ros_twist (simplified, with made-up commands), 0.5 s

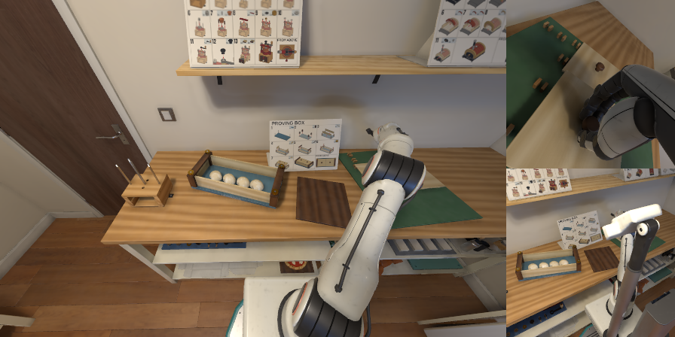R 670 -544 971, 1 -2 -100, 11 -99 2, 20, tips 21 47 176, 34 85 178, 8 91 178, -14 58 81, -31 59 74. Base. Head 0 44. Camera 25 154 1615, 72 0 -70, 0 -100 0

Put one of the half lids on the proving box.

twist: {linear: {x: -0.070, y: 0.188, z: 0.131}, angular: {x: 0.00, y: 0.00, z: 0.42}}
gripper: {position: 0.005}
thumb: {thumb_x: 0.000, thumb_y: 0.000, thumb_z: 0.000}
index: {index_x: 0.000, index_y: 0.000, index_z: 0.000}
middle: {middle_x: 0.000, middle_y: 0.000, middle_z: 0.000}
ring: {ring_x: 0.001, ring_y: 0.003, ring_z: -0.003}
little: {little_x: -0.001, little_y: 0.002, little_z: -0.003}
cmd_vel: {linear: {x: 0.000, y: 0.000}, angular: {z: 0.000}}
head: {pan: 0.00, tilt: 0.00}
